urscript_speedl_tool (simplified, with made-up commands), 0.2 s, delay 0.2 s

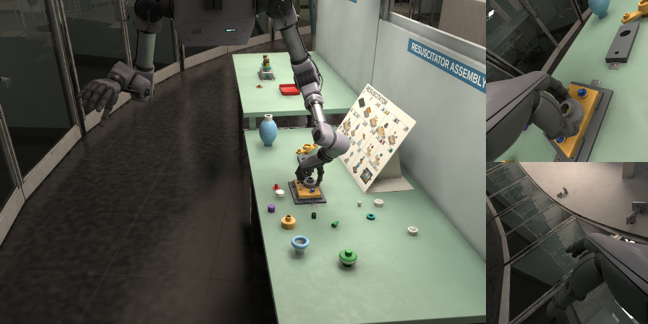R -430 443 1192, -27 65 -70, 16 -69 -70, 96, tips 15 -12 123, 26 105 124, 5 106 125, -16 106 122, -40 102 103. L 250 862 1517, 0 100 0, 86 0 -51, 46, tips 14 -16 124, 23 -77 125, 5 -76 126, -12 -43 56, -28 -40 51. Base. Camera 916, -1 45 89, 100 2 0

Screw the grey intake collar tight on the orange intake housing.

right: speedl(in_tool([0.000, 0.000, 0.000, 0.00, 0.00, 0.00]), a=5)
right: rq_move(0)
right: set_thumb([0.000, 0.000, 0.000])
right: set_index([0.000, 0.000, 0.000])
right: set_middle([0.000, 0.000, 0.000])
right: set_ring([0.000, 0.000, 0.000])
right: set_little([0.000, 0.000, 0.000])
left: speedl(in_tool([0.003, 0.000, 0.004, 0.00, -0.01, 0.57]), a=5)
left: rq_move(172)
left: set_thumb([0.000, 0.000, 0.000])
left: set_index([0.000, 0.000, 0.000])
left: set_middle([0.000, 0.000, 0.000])
left: set_ring([0.000, 0.000, 0.000])
left: set_little([0.000, 0.000, 0.000])
set_base([0.000, 0.000, 0.00])
